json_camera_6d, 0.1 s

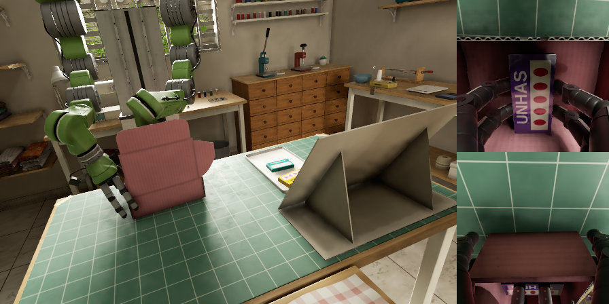R -301 133 773, 41 77 49, -39 -34 86, 126, tips 19 -74 147, 18 74 146, -18 78 144, -18 -78 144. L -199 105 803, 10 90 42, 92 -24 30, 46, tips 18 30 146, 18 -32 146, -18 -31 146, -18 31 146. Base. Camera 453, -9 -91 -41
{"right": {"position": [-0.301, 0.133, 0.773], "rotation": [-0.828, 0.537, -0.159, -0.387, -0.343, 0.856], "gripper": 0.126, "thumb": [0.019, -0.074, 0.147], "index": [0.018, 0.074, 0.146], "middle": [-0.018, 0.078, 0.144], "ring": [-0.018, -0.078, 0.144]}, "left": {"position": [-0.199, 0.105, 0.803], "rotation": [-0.372, -0.361, 0.855, 0.923, -0.242, 0.300], "gripper": 0.046, "thumb": [0.018, 0.030, 0.146], "index": [0.018, -0.032, 0.146], "middle": [-0.018, -0.031, 0.146], "ring": [-0.018, 0.031, 0.146]}, "base": [0.000, 0.000, 0.000]}

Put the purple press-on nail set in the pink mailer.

{"right": {"position": [-0.301, 0.138, 0.776], "rotation": [-0.830, 0.534, -0.159, -0.387, -0.347, 0.854], "gripper": 0.126, "thumb": [0.019, -0.074, 0.147], "index": [0.018, 0.074, 0.146], "middle": [-0.018, 0.033, 0.154], "ring": [-0.018, -0.034, 0.154]}, "left": {"position": [-0.196, 0.125, 0.812], "rotation": [-0.372, -0.357, 0.857, 0.923, -0.239, 0.301], "gripper": 0.031, "thumb": [0.018, 0.016, 0.143], "index": [0.018, -0.012, 0.141], "middle": [-0.018, -0.011, 0.141], "ring": [-0.018, 0.011, 0.142]}, "base": [0.000, 0.000, 0.000]}
